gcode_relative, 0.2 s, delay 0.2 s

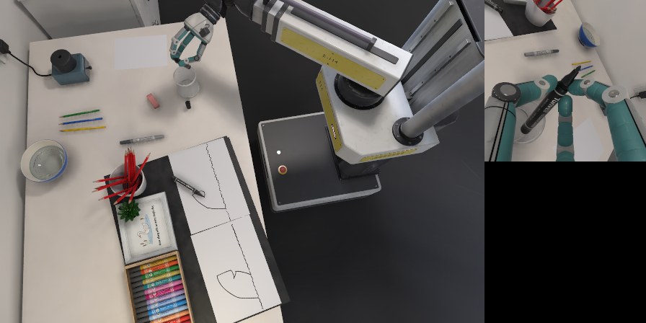R 594 -190 969, 74 51 -44, 63 -75 21, 14, tips 0 -19 147, 9 7 145, -13 8 144. Camera 504 424 1804, -6 -28 -96, -99 17 1

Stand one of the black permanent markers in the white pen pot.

G91 G1 X0.0 Y-0.2 Z-17.3 A0.0 B0.0 C0.0 S0.4
